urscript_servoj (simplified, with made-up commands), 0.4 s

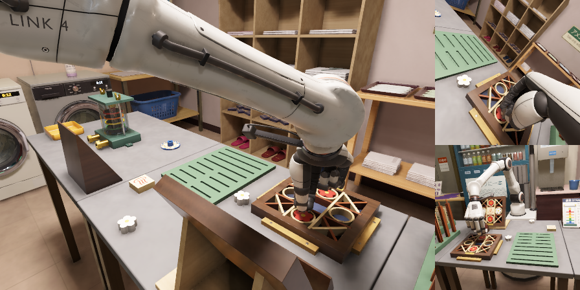R joints 19 21 93 23 47 -72, 705 -119 59, 0 0 -100, 95 32 1, 0, tips 22 60 174, 33 73 177, 9 72 176, -14 60 81, -31 59 74. Torso joints 303. Base. Camera 237 -324 416, 64 65 -40, 71 -71 -2
servoj([0.3367, 0.3671, 1.6197, 0.3973, 0.8288, -1.2638])
rq_move(255)
set_thumb([0.022, 0.060, 0.174])
set_index([0.033, 0.073, 0.177])
set_middle([0.009, 0.072, 0.176])
set_ring([-0.014, 0.060, 0.081])
set_little([-0.031, 0.059, 0.074])
set_torso([0.303])
set_base([0.000, 0.000, 0.0000])

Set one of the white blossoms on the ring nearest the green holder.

servoj([0.2976, 0.2105, 1.7951, 0.4408, 0.8907, -1.4369])
rq_move(180)
set_thumb([0.021, 0.036, 0.177])
set_index([0.034, 0.096, 0.178])
set_middle([0.009, 0.097, 0.178])
set_ring([-0.014, 0.058, 0.089])
set_little([-0.030, 0.056, 0.081])
set_base([0.000, 0.000, 0.0002])
